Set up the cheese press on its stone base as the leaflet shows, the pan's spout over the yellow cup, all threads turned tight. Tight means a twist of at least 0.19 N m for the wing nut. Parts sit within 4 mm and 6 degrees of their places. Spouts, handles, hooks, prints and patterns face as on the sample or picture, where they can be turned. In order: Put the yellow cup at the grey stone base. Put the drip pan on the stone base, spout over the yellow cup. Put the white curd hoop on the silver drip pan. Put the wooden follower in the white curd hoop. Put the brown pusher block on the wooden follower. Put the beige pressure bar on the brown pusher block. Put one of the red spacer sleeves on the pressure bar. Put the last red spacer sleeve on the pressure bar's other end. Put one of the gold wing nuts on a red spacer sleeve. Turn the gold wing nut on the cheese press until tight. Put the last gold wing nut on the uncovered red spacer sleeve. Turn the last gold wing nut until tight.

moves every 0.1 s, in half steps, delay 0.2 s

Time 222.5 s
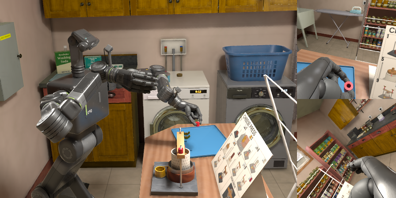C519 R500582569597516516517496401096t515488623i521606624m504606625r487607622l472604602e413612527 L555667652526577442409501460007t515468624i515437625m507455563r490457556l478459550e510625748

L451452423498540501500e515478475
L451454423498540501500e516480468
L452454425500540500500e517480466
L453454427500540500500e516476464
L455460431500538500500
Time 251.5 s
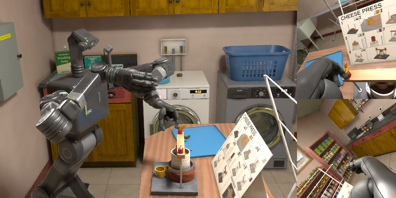C519 R500583568597515516517497401096t515488623i521606624m504606625r487607622l472604602e413612527 L520655614509597478408500462032t515486624i515421625m506457574r490460566l478461559e517602689

L503498521500490500500e497482508
L505498520500490500500e499490507
L510498517500490500500e499490507
L513500514500492500500e500492509
L517498512498492501500i500498501e498492505
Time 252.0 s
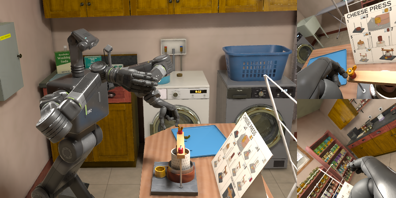C519 R500583568597515516517496401096t515488623i521606624m504606625r487607622l472604602e413611527 L521655618511597479411500455032t515486624i515421625m506457574r490460566l478461559e516598691

L518498509498492501500e497490503
L520498506499490498500e495484498
L521498502499490498500e495488494
L518498496499492498500e497494493
L514498496500494500500i500499499
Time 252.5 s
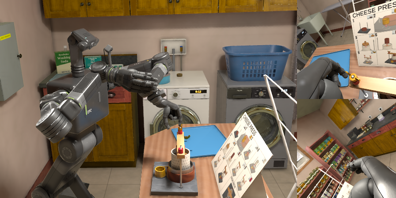C519 R500583568598515516517496401096t515488623i521606624m504606625r487607622l472604602e412611527 L526655620513597480415500448033t515486624i515420626m506457574r490460566l478461559e516595691

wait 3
Li500500501
Li500501500
L500498500
hold
L498498501
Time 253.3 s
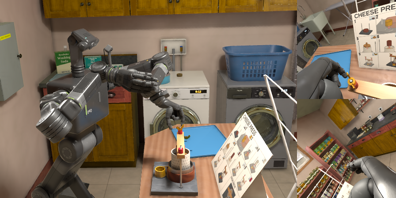C519 R500583568598515516517496401096t515488623i521606624m504606625r487607622l472604602e412611527 L528655619513597480416500446033t515486624i515420626m506457574r490460566l478461559e515595690

hold
Li501501500
hold
L499494503t500497500i501503500
L499480503t500495500i500508500
L501466502500506500500i500510500
L503472501502516499500t500496500i500505500
